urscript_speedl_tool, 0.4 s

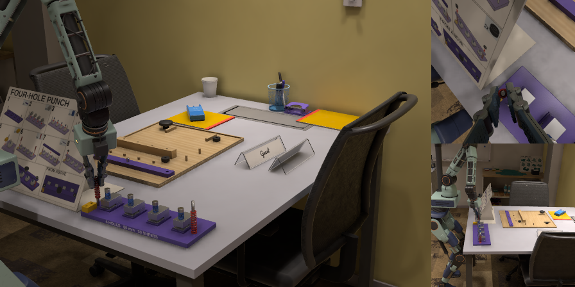R -336 667 1576, -13 92 36, 88 -6 46, 14. Base. Camera 762, -1 34 94, 100 2 0

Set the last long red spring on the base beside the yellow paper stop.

speedl(in_tool([-0.010, -0.001, 0.023, 0.00, 0.00, 0.00]), a=5)
rq_move(240)
set_base([0.000, 0.000, 0.000])
